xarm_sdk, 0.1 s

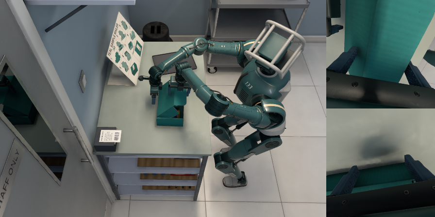R 621 -60 65, 8 0 -100, 1 -100 0, 96. L 475 5 174, 8 0 -100, -100 1 -8, 94. Base. Camera 517 1005 1438, 3 -58 -82, -100 -3 -1
right.set_servo_cartesian([621.2, -60.4, 64.6, -179.8, -4.8, 0.4])
right.set_gripper_position(742)
left.set_servo_cartesian([474.6, 5.1, 173.9, -175.3, -0.2, -90.4])
left.set_gripper_position(724)
base.move(0.0, 0.0, 0.0)

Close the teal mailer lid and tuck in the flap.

right.set_servo_cartesian([620.9, -60.0, 64.6, -179.8, -4.8, 0.4])
left.set_servo_cartesian([467.0, 4.5, 195.9, -176.4, 0.0, -90.4])
left.set_gripper_position(662)
